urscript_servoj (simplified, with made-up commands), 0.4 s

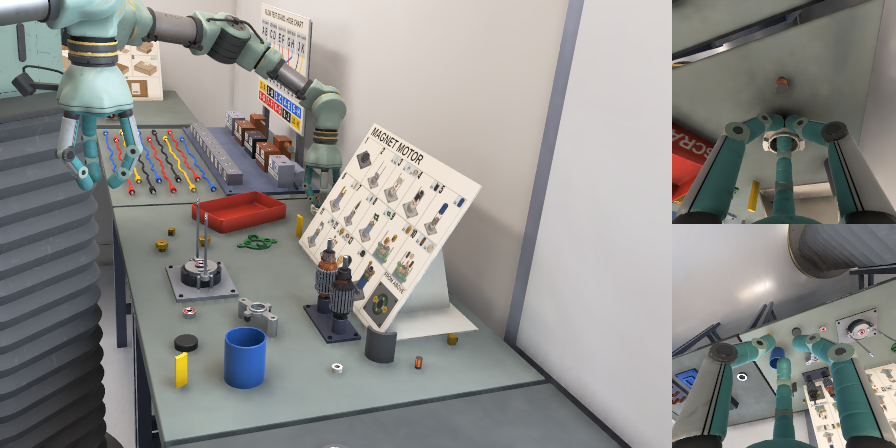R joints 96 29 -83 111 -123 121 132, 441 -97 1082, 0 0 -100, 0 100 0, 24, tips 0 -20 147, 17 10 147, -17 10 147. L joints 60 80 -94 58 -84 68 15, 350 676 817, 8 -12 -99, 43 90 -7, 7, tips 0 10 146, 9 -4 146, -12 -7 146. Torso joints 416. Base. Camera 1136 -722 1378, -44 83 -36, 87 49 8
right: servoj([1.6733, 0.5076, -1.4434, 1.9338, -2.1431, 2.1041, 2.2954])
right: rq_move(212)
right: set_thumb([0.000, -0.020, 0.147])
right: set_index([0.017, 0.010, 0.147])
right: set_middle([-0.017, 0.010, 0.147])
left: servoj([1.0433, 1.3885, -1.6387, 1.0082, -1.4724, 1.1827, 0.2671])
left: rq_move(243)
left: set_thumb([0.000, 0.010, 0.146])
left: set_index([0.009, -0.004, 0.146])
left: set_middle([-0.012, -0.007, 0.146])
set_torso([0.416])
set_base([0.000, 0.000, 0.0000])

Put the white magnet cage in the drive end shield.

left: servoj([1.0780, 1.4154, -1.6324, 1.0469, -1.5161, 1.2184, 0.2847])
left: rq_move(255)
left: set_thumb([0.000, 0.007, 0.144])
left: set_index([0.004, -0.005, 0.144])
left: set_middle([-0.005, -0.003, 0.143])
